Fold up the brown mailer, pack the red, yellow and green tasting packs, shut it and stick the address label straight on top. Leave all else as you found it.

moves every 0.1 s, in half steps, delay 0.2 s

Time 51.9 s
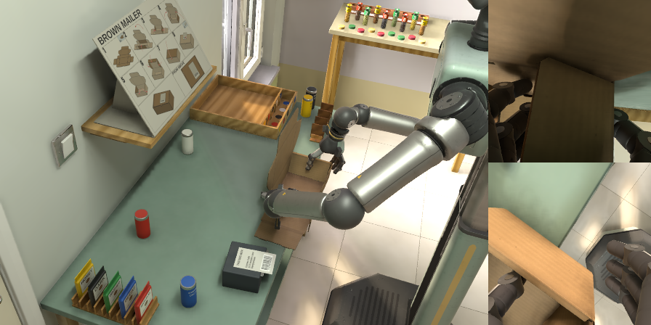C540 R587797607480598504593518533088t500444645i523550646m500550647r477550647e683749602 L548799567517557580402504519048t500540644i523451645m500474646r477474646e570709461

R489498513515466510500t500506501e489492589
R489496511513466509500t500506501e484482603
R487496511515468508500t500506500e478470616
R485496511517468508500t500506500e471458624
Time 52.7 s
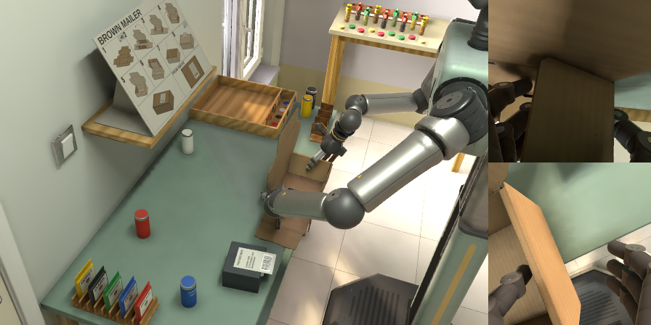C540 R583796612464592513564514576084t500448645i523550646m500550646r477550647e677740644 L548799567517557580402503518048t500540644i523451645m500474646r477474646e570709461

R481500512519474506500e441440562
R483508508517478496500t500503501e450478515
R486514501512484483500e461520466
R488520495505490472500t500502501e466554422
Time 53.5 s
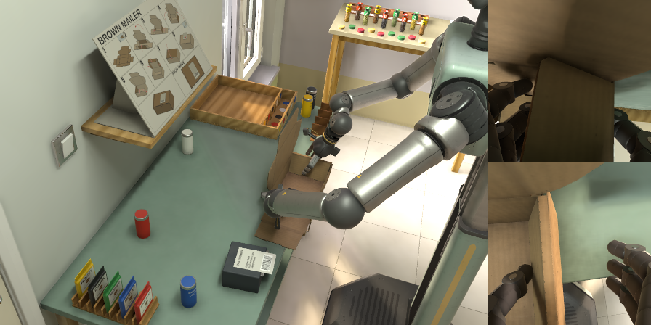C540 R577799613469593518539495592083t500449645i523550646m500550646r477550647e657734650 L548799567517557580402504519048t500540644i523451645m500474646r477474646e570709461

hold
Rt500500499i500491500m500491500r500491500
Ri500488500m500487500r500487500
Rt500504500i500490501m500490501r500489501
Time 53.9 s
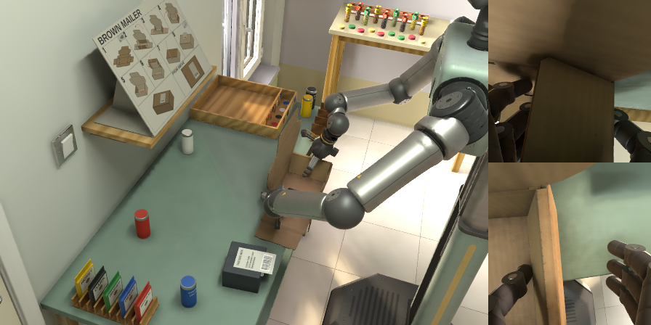C540 R577800613473594518539494592084t500449645i523550646m500550646r477550647e656735647 L548799567517557580402503518048t500540644i523451645m500474646r477474646e570709461

Rt500520500i500492501m500491501r500491501
Ri500492501m500492501r500492501
Ri500491501m500491501r500491501
Ri500491500m500491500r500491500
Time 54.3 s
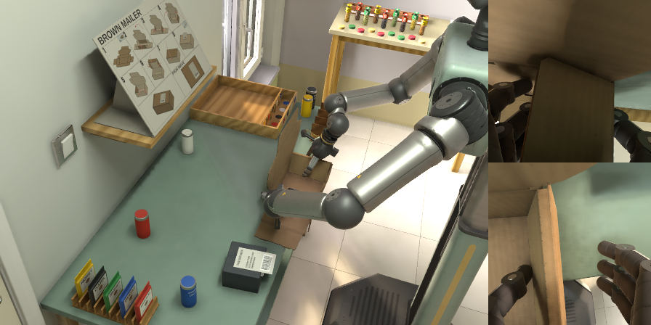C540 R577800613473594518539494592069t500451645i523539647m500538647r477538647e656735647 L548799567517557580402504519048t500540644i523451645m500474646r477474646e570709461

Ri500491500m500491500r500490500
Ri500491499m500491499r500490499
Ri500491499m500491499r500490499
Ri500491499m500491499r500490498
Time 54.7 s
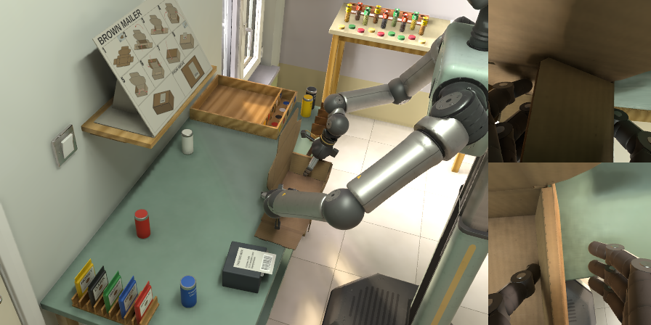C540 R577800612473594518539494592051t500459646i523529648m500528648r477527648e656735647 L548799567517557581402504518048t500540644i523451645m500474646r477474646e570709461

Ri500492499m500491499r500491498
Rt500500499i500498500m500498500r500498500
R500500500i500497500m500497500r500497500
R500502496i500495500m500495500r500496500
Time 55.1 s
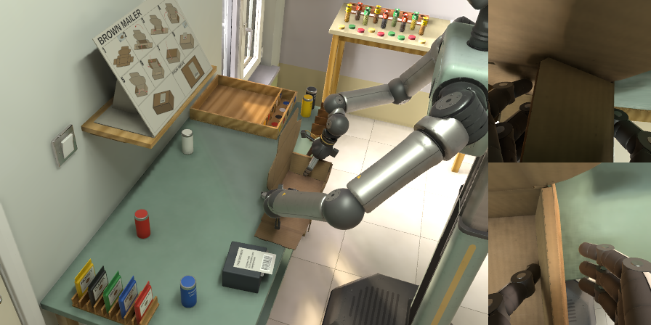C540 R577800612473594518539494592041t500459646i523518647m500517647r477516646e656735647 L548799567517557580402504519048t500540644i523451645m500474646r477474646e570709461

R501502494t500500499r500495500
Rt500501500i500495500m500495500r500496500
R500500500494500501500t500501500i500495500m500495500r500496500
R500500502487500505500t500501500i500495500m500495500r500495500
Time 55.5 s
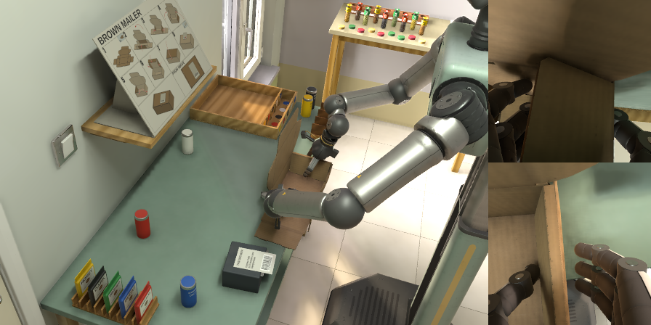C540 R577800612473594518539493592038t500457645i523514647m500513647r477512646e655735646 L548799567517557580402504519048t500540644i523451645m500474646r477474646e570709461

R502500502483500506500i500495500m500495500
R502500502483500506500t500501500i500495500m500495500r500496500
R502500502483500506500t500504500i500499499m500499499r500500499
R500498502483498508500t500512499i500497498m500497498r500497498
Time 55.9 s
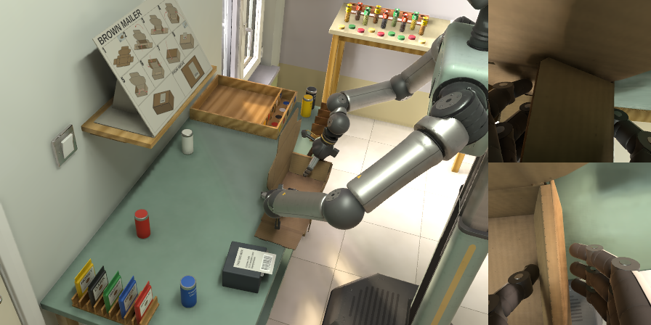C540 R577801612470595511539501592033t500457645i523508647m500507647r477507647e659733651 L548799567517557580402504519048t500540644i523451645m500474646r477474646e570709461

R500498502483498508500t500520497i500494496m500494496r500494496
R500498500483500506500t500524496i500492496m500491496r500491496
R500498500483500506500t500519496m500492496r500491496
R500498502483500508500t500520495i500491497m500488495r500486495
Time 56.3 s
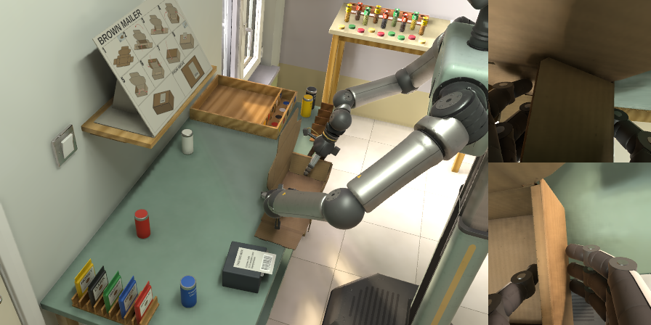C540 R577801612465594500538514591023t500463644i523504645m500504645r477505645e665730658 L548799567517557580402504519048t500540644i523451645m500474646r477474646e570709461

R500496500483500508500i500492498
R500496500483500508500t500520495m500488496r500486495
R498496496483500508500
R499494494483502508500
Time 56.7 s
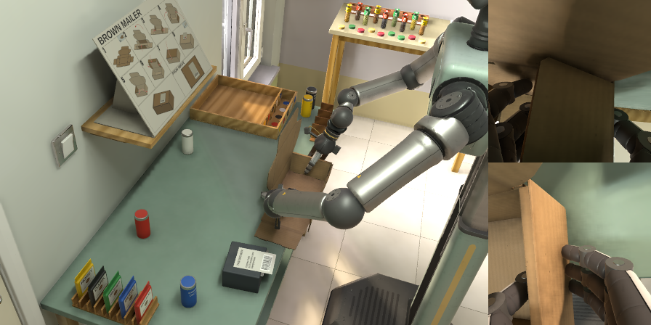C540 R577801612461591489537526589017t500467644i523500644m500501645r477503645e670727661 L548799567517557580402504519048t500540644i523451645m500474646r477474646e570709461

R497494494r500487494
R497494492494500503500
hold
hold
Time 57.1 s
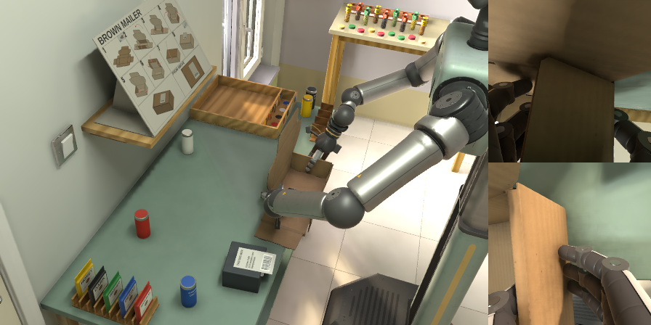C540 R577801613457588481536536586010t500472644i523497643m500500645r477502645e674726663 L548799567517557580402504519048t500540644i523451645m500474646r477474646e570709461

R495492491508502497500t500512496m500490495r500486493
R495492489517502494500
R495494489521500492500
R497494490523500492500
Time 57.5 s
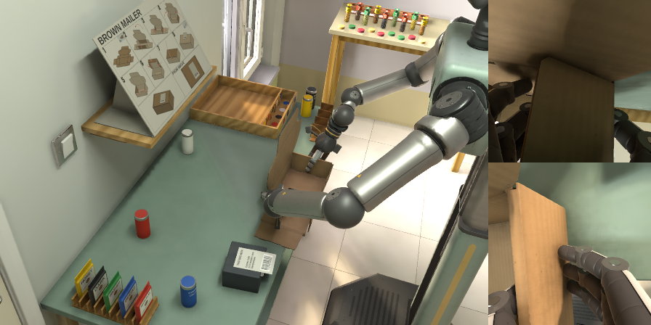C540 R577801613459589483537533587009t500472644i523497643m500499645r477502645e673726663 L548799567517557580402504519048t500540644i523451645m500474646r477474646e570709461

R497494492523500492500i500496498
R497496492523500490500t500515495i500491497m500487494r500484493
R497498492523500490500e454524455
R497498492525500490500t500514496i500490496
